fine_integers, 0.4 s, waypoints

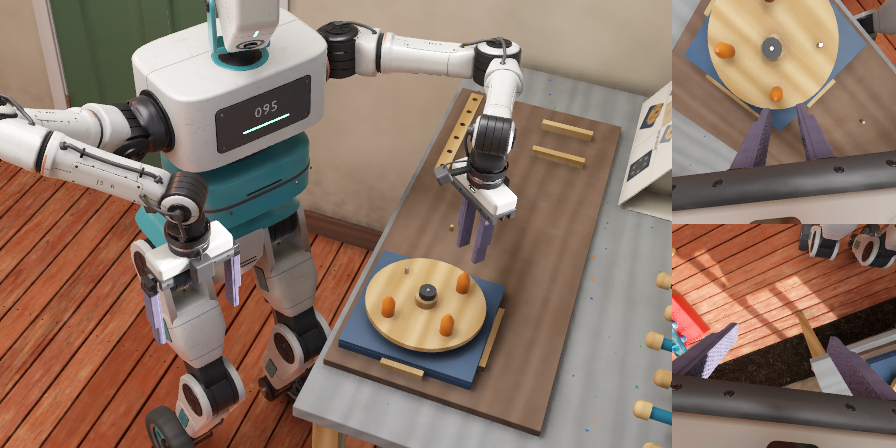R 350 -281 180, 0 0 -100, 0 100 0, 128. L 490 213 165, 0 0 -100, -99 16 0, 36. Base. Camera 1240 -733 1312, -56 47 -68, 61 79 4
34995,-28058,18014,11,-31405,-14,12800,49048,21345,16503,20397,-23880,53,3598,0,0,0

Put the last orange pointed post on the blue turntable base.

34982,-28003,18078,11,-31414,-6,12800,43555,29251,16505,20378,-23842,-1,3898,-8,0,0
